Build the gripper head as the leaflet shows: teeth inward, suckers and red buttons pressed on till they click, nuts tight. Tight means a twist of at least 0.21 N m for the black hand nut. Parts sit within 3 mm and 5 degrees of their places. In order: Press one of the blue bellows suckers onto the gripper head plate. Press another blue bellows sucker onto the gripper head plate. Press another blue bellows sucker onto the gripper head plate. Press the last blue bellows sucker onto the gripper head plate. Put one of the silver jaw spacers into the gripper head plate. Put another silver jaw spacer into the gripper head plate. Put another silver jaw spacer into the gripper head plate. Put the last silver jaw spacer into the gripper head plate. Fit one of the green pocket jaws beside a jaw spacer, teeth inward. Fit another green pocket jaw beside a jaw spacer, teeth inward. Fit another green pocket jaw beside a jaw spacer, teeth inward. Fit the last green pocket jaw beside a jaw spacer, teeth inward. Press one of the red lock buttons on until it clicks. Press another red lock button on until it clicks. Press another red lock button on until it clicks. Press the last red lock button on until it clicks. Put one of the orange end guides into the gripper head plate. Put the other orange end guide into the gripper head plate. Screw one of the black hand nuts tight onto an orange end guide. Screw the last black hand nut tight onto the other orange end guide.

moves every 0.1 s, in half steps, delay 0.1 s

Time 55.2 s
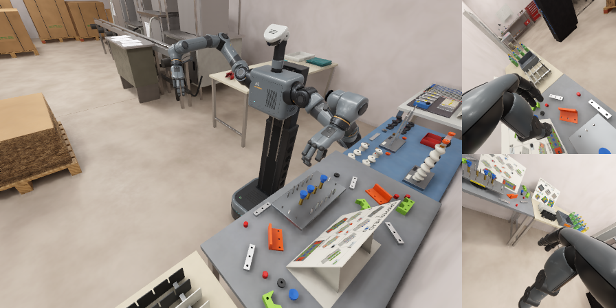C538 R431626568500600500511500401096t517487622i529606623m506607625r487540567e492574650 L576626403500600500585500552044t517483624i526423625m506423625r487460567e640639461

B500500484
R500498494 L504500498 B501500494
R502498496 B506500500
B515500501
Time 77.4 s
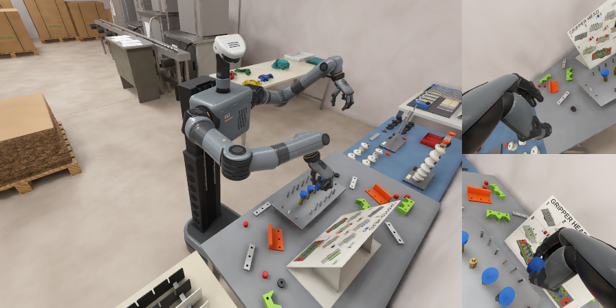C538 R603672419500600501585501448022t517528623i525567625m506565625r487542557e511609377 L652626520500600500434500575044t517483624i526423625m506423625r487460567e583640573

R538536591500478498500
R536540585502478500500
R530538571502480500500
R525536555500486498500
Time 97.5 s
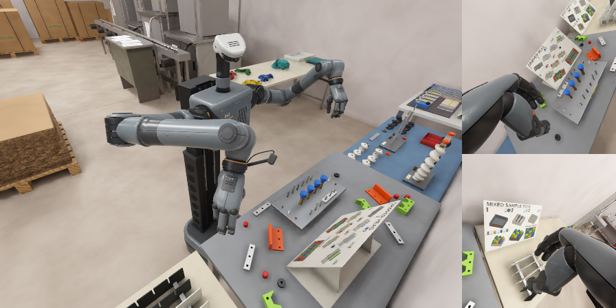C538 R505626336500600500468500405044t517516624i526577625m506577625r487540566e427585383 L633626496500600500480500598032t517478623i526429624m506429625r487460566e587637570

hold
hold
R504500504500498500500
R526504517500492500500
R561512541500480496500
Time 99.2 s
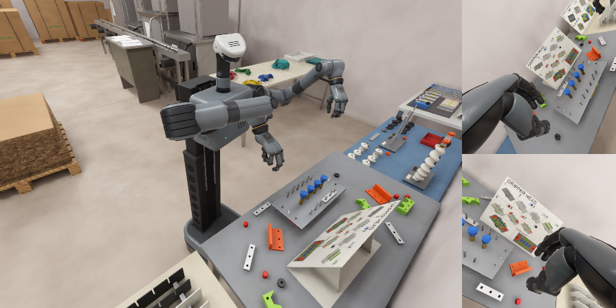C538 R544645420500600500564500423044t517516624i526577625m506577625r487540566e472572374 L633626497500600500480500598032t517478623i526429624m506429625r487460566e587637570

R498500502
hold
hold
R500522500t500503500i500497500m500497500
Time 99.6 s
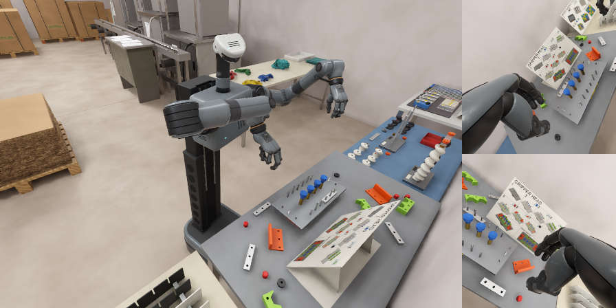C538 R544645421500600500565500424044t517516624i526577625m506577625r487540566e472572374 L633626496500600500480500598032t517478623i526429624m506429625r487460566e587637570

R500546500t500504500i500499500m500499500
R500556500t501511498i500495499m500495499r500500498
R502554500t500501500i500499500m500499500r500500501
R500554500t500508499i500495500m500495499r500500499
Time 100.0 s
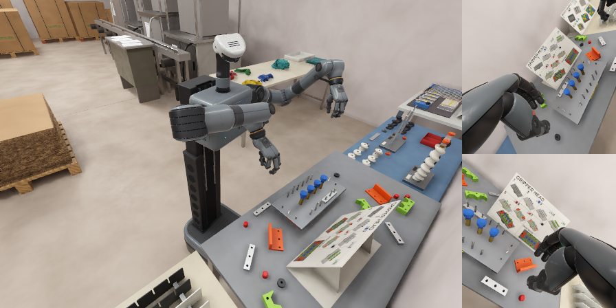C538 R544654421500600500565500424034t517523623i526574624m506574624r487541566e478575373 L633626496500600500480500598032t517478623i526429624m506429625r487460566e587637570

R498554500t499496501i500500501m500500501r500500501
R498554500e530518499
R500554500i500502500
R502552500t500498500
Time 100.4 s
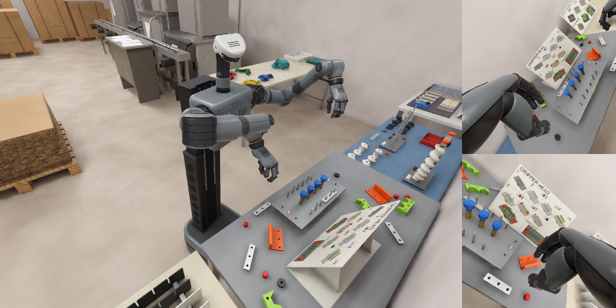C538 R544666421500600500565500424035t517521624i526573625m506573625r487540566e485580372 L633626496500600500480500598032t517478623i526429624m506429625r487460566e587637570

R500554500
R500554500
R500554500
R500552500
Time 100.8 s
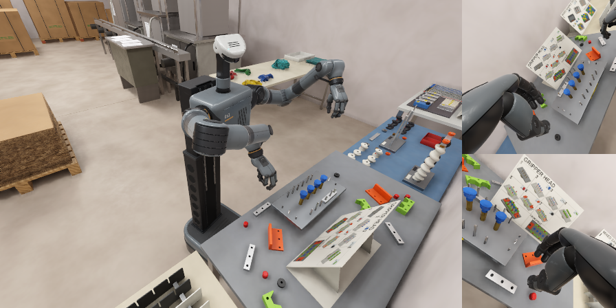C538 R544679421500600500565500424037t516520623i526574625m506573625r487540566e492586371 L633626496500600500480500598032t517478623i526429624m506429625r487460566e587637570

R500554500
R500554500
R498554500
R500552500
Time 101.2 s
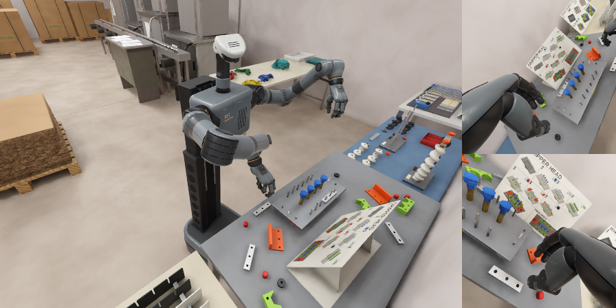C538 R544689421500600500565500424037t516520623i526574625m506573625r487540566e498594371 L633626496500600500480500598032t517478623i526429624m506429625r487460566e587637570

R500554500
R500554500
R498554500
R500552500
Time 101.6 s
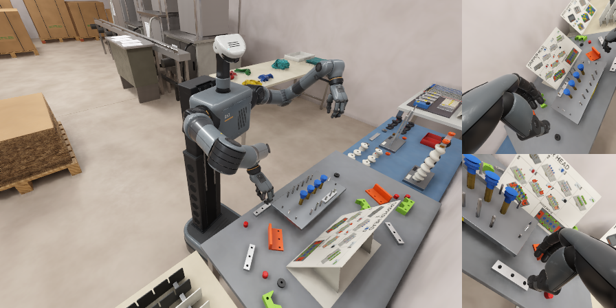C538 R544702421500600500565500424037t517520623i526574625m506573625r487540566e502603372 L633626496500600500480500598032t517478623i526429624m506429625r487460566e587637570

R500552500
R500554500
R500550500
R498530500
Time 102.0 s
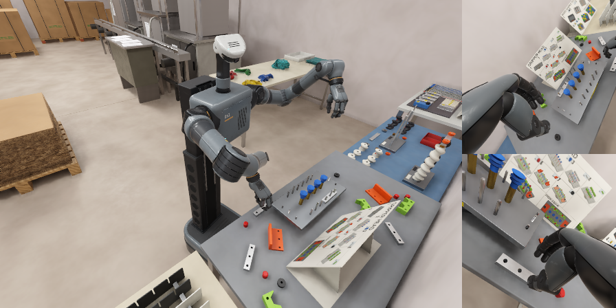C538 R544714421500600500565500424037t517520623i526574625m506573625r487540566e505611373 L633626496500600500480500598032t517478623i526429624m506429625r487460566e587637570

R498510500
hold
hold
R498510504500502500500
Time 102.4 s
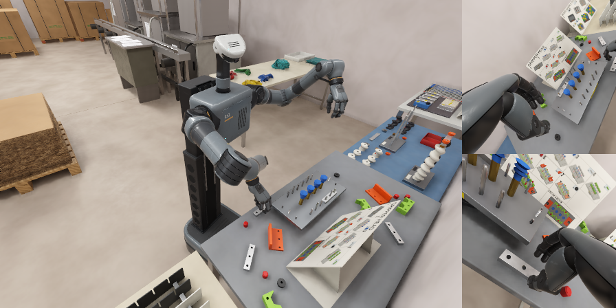C538 R544715421500600500565500424037t517520623i526574625m506573625r487540566e505612374 L633626496500600500480500598032t517478623i526429624m506429625r487460566e587637570

R498522506
R498530504
R498530502
R500524500
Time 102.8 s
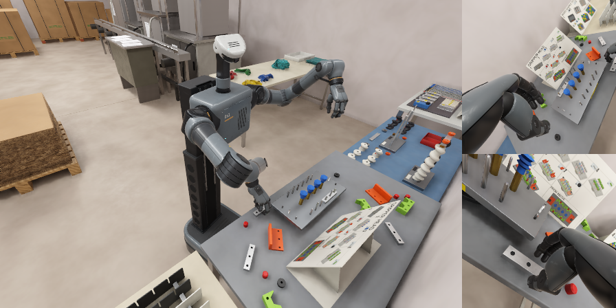C538 R544721422500600500564500423037t517520623i526574625m506573625r487540566e507617375 L633626496500600500480500598032t517478623i526429624m506429625r487460566e587637570

R500516500
R500508500
hold
hold
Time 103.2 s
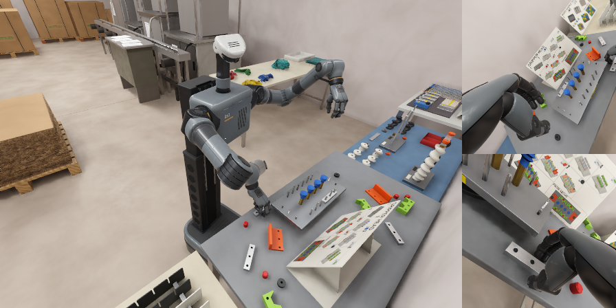C538 R544723422500600500564500423037t517520623i526574625m506573625r487540566e507618375 L633626496500600500480500598032t517478623i526429624m506429625r487460566e587637570

Rt500503500i500497500m500496500
Rt500505500i500495500m500494500
hold
Rt500504500i500495500m500494500
Rt500504500i500495500m500494500
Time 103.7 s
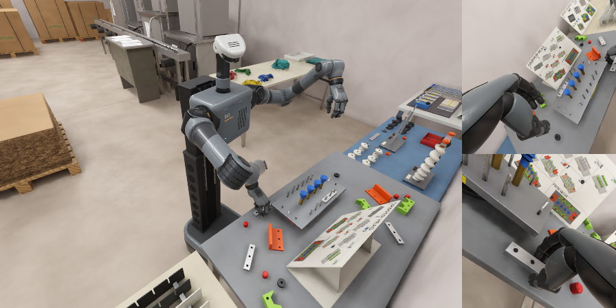C538 R544723422500600500564500423027t517525623i525568625m506567625r487540566e507618375 L633626496500600500480500598032t517478623i526429624m506429625r487460566e587637570

Rt500504500i500495500m500494499
Rt500504500i500495500m500494499
Rt500499500i500495500m500499499
Rt501511497i500495498m500494497r500500499
